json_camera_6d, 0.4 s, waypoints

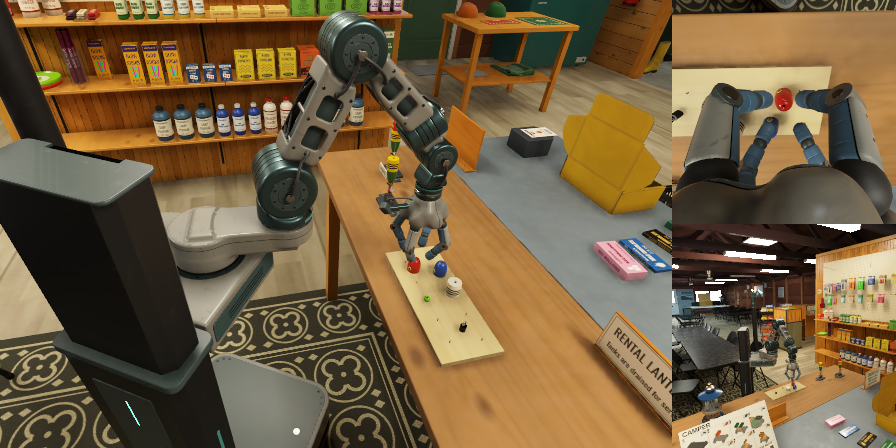R 200 60 989, -2 79 61, 54 -50 68, 46, tips 0 -32 157, 33 0 157, 0 32 157, -32 0 157. Base. Camera 1505, 2 -80 -60
{"arm": {"position": [0.200, 0.060, 0.989], "rotation": [-0.844, -0.341, 0.414, 0.536, -0.502, 0.678], "gripper": 0.046, "thumb": [0.000, -0.032, 0.157], "index": [0.033, 0.000, 0.157], "middle": [0.000, 0.032, 0.157], "ring": [-0.032, 0.000, 0.157]}, "base": [0.000, 0.000, 0.000]}

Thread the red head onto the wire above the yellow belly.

{"arm": {"position": [0.199, 0.095, 1.015], "rotation": [-0.844, -0.341, 0.415, 0.536, -0.502, 0.678], "gripper": 0.046, "thumb": [0.000, -0.032, 0.157], "index": [0.033, 0.000, 0.157], "middle": [0.000, 0.032, 0.157], "ring": [-0.033, 0.000, 0.157]}, "base": [0.000, 0.000, 0.000]}
